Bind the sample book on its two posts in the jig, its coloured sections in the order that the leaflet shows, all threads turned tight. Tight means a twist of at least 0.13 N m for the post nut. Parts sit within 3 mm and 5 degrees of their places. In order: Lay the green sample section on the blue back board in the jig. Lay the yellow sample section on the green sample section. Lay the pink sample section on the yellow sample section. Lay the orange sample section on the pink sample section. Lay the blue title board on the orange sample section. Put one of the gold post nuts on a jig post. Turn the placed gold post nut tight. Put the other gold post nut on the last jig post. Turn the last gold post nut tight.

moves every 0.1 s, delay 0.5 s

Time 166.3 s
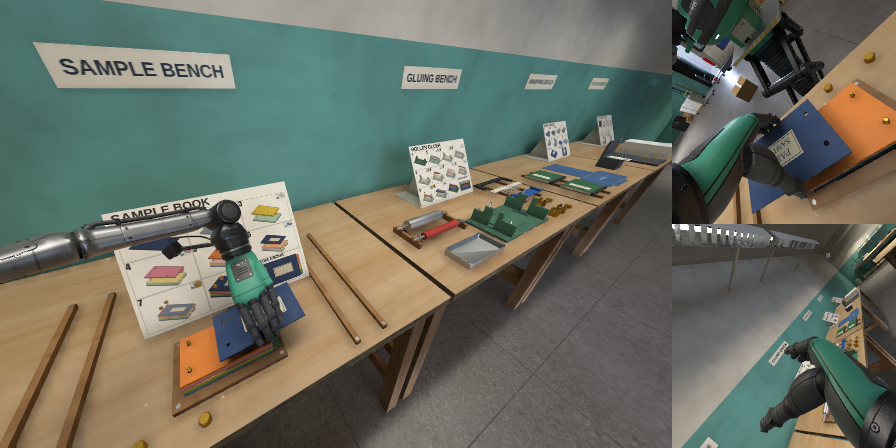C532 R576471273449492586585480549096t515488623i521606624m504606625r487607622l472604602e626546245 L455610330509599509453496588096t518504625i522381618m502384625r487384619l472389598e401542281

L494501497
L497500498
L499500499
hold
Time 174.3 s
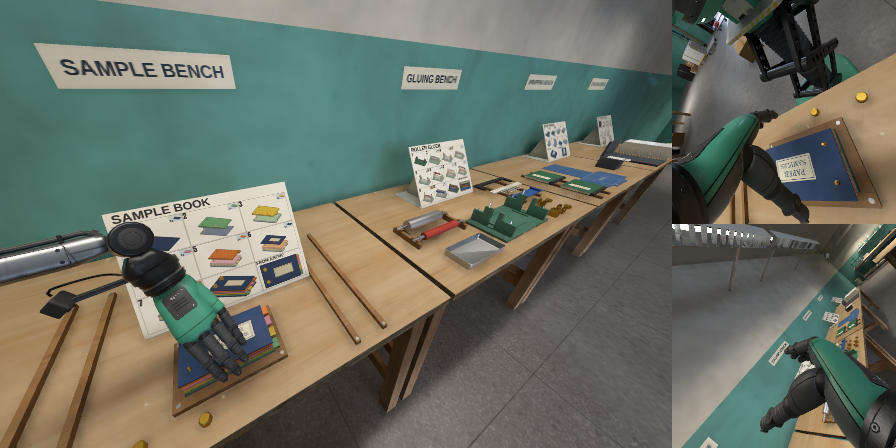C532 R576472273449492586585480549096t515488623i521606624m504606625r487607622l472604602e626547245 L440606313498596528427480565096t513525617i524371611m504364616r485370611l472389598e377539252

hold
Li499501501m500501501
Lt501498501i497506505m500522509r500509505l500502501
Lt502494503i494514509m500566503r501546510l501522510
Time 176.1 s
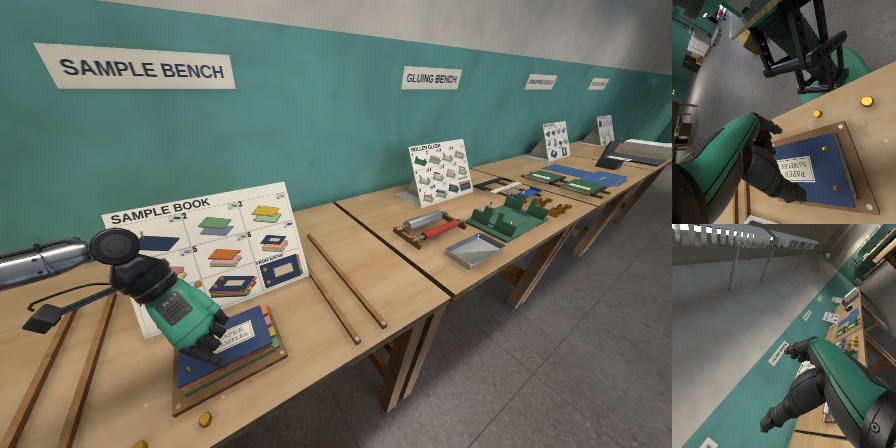C532 R576472273449492586585480549096t515488623i521606624m504606625r487607622l472604602e626546245 L440605311498595530423480560059t515503624i515402626m506456574r490460567l479461560e376539249

L501503485494485496500i501509490
L502503486494485497500t500496499i500504498
L502504486494485497500t501495499i500501500m500500499r500500499
L502504485494485497500t500499500i500502499m500501500
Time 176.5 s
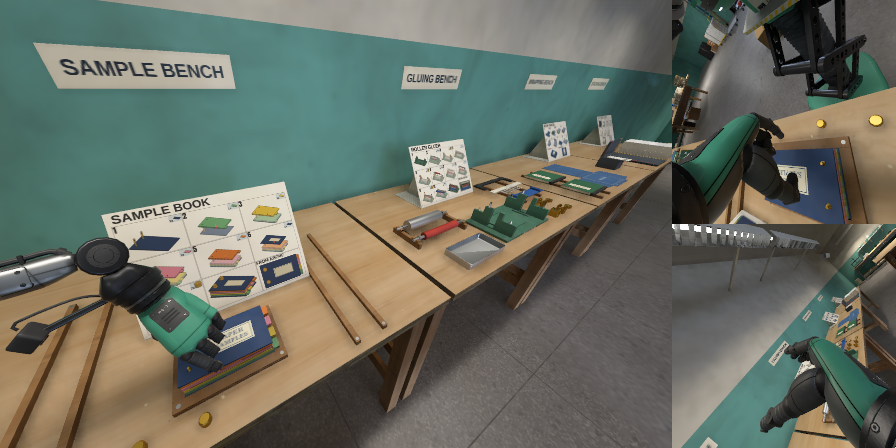C532 R576472273449492586585480549096t515488623i521606624m504606625r487607622l472604602e626546245 L441606307499597524414487549037t516487612i515412624m506456574r490460566l478461559e374541244

L501505486494485498500t500502500i501503498
L501508486494485498500t500499500i501506498m500500499r500500499l501500499
L501512488495486498500t500498500i500503500m500499500r500500501l501500500
L501516492496488499500i500502500m500500499r500500499
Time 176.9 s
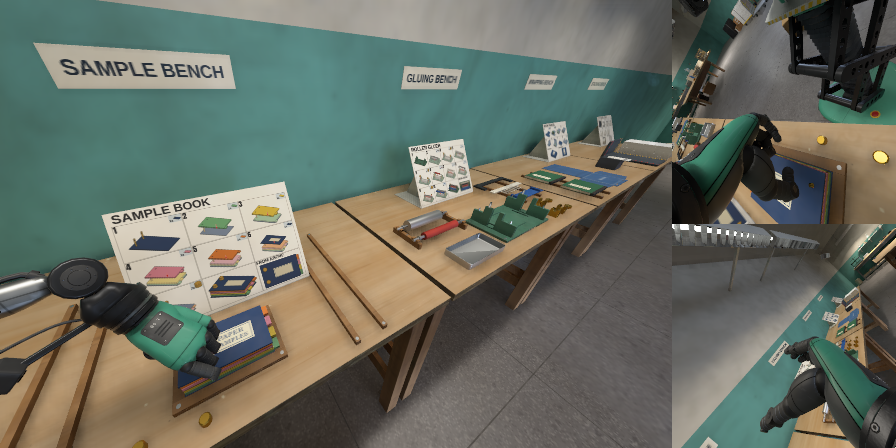C532 R576472273449492586585480549096t515488623i521606624m504606625r487607622l472604602e626546245 L441608301499599516405494529025t516481606i516425608m506456574r490460566l478461559e372542237

L501518495497491499500i500499501m500500501r500500501l500500501
L500519497497492500500
L500518498498494500500
L500516499499495500500
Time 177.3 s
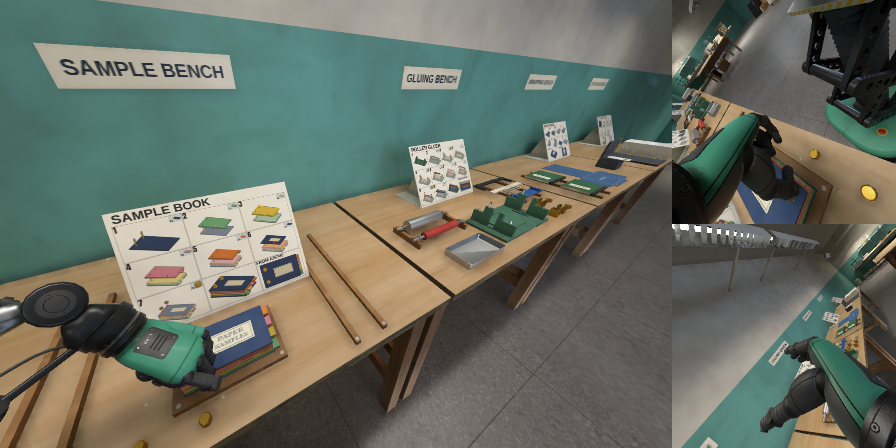C532 R576472273449492586585480549096t515488623i521606624m504606625r487607622l472604602e626546245 L442610294500600507400499508022t516480606i517428607m506457574r490460566l479461559e371543230

L500514499499496500500
L500510499
L500506500500499500500
L500503500500499500500
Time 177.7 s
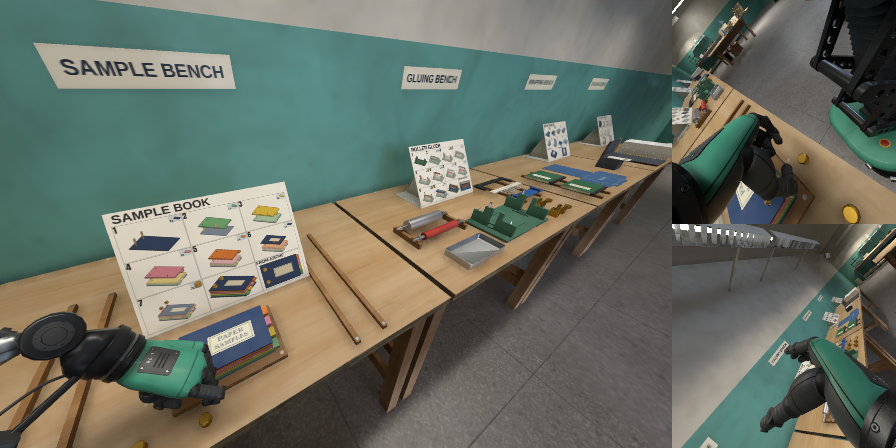C532 R576472273449492586585480549096t515488623i521606624m504606625r487607622l472604602e626546245 L442618291500600502400500493019t516477606i517429607m506456574r490460566l479461559e371544228

L500502500
hold
hold
hold
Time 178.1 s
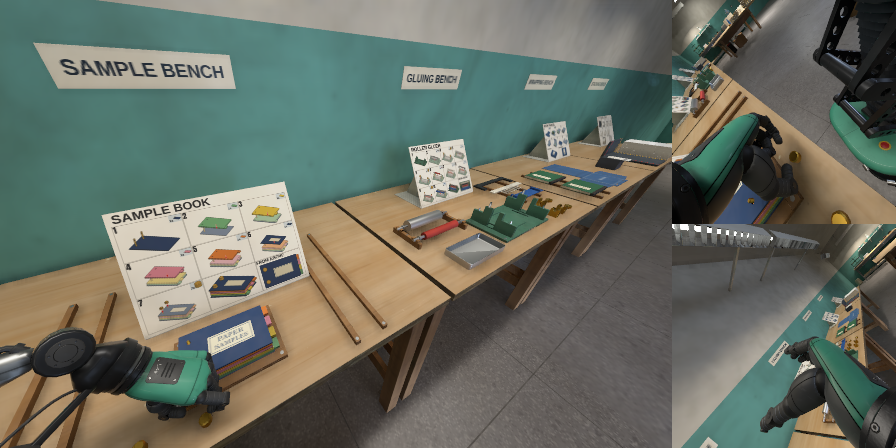C532 R576472273449492586585480549096t515488623i521606624m504606625r487607622l472604602e626546245 L442624291500600500401500487019t516477606i517429608m506456574r490460566l479461560e371545229

L500500500
L500503500
L500505500
L500506500
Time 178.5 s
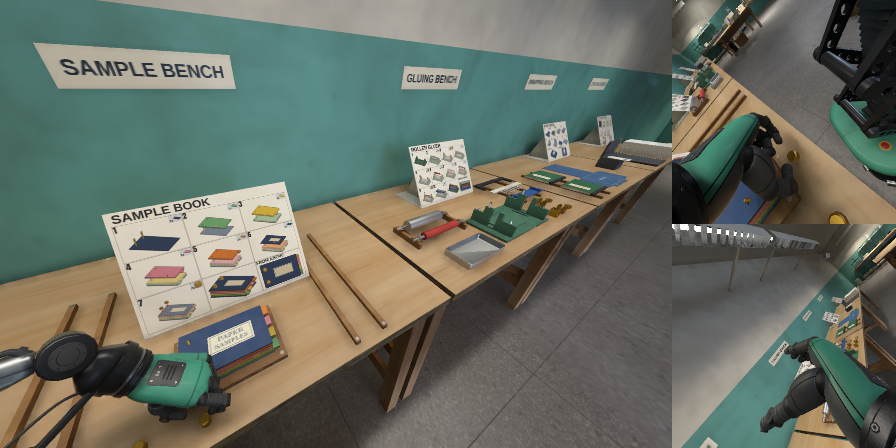C532 R576472273449492586585480549096t515488623i521606624m504606625r487607622l472604602e626546245 L442625291500600500401500486019t516477606i517429608m506456574r490460566l479461560e371545229

L500506500
L501506499
L501505499
L500505500
L500506501
L500506500
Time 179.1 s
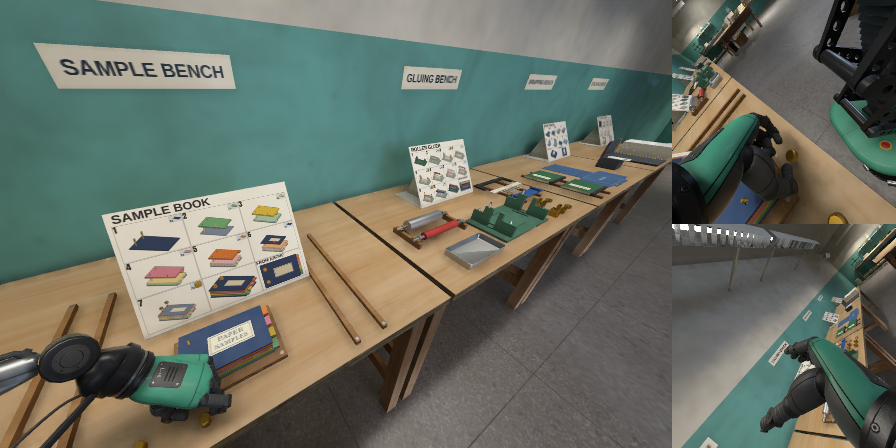C532 R576472273449492586585480549096t515488623i521606624m504606625r487607622l472604602e626546245 L442626291500600500401500486019t516477606i517429608m506456574r490460566l479461560e371546230

L500506500
L500505500
L500505500e500498504
L501505501
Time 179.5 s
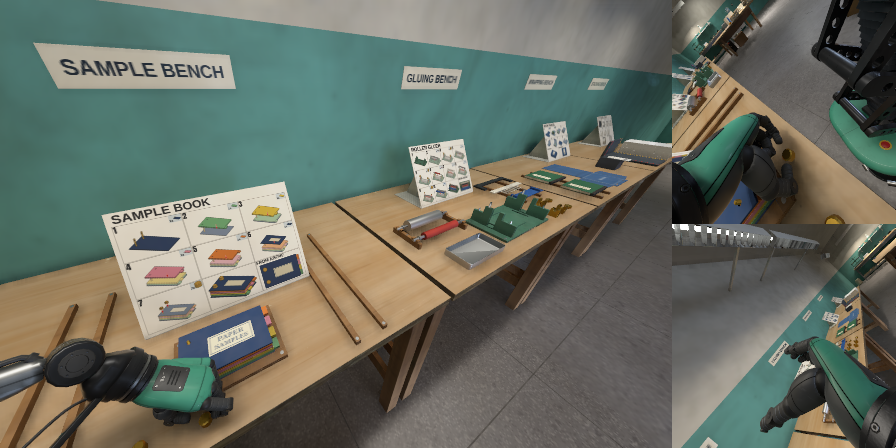C532 R576472273449492586585480549096t515488623i521606624m504606625r487607622l472604602e626546245 L442629291500600500401500486019t516477606i517429608m506456574r490460566l479461560e371546231

L501505502501500500500
L502505502
L501505502
L499499499
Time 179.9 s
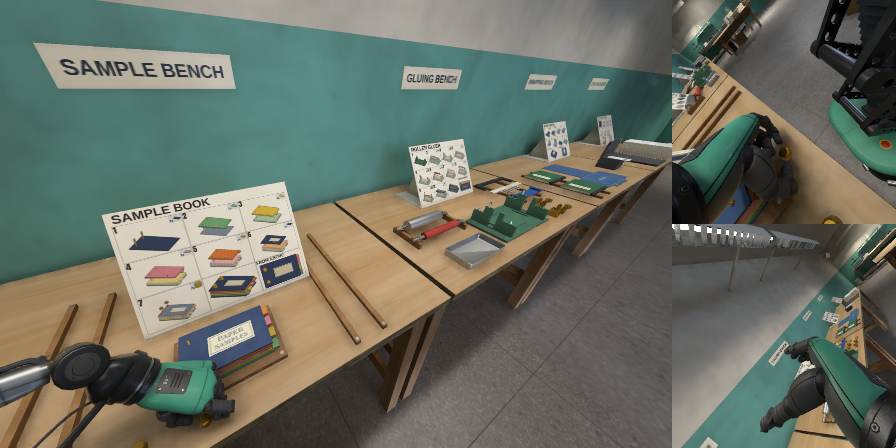C532 R576472273449492586585480549096t515488623i521606624m504606625r487607622l472604602e626546245 L443632291500600500401500487019t516477606i517429608m506456574r490460566l479461560e371547232

Lt500500501
Li499499501
hold
hold
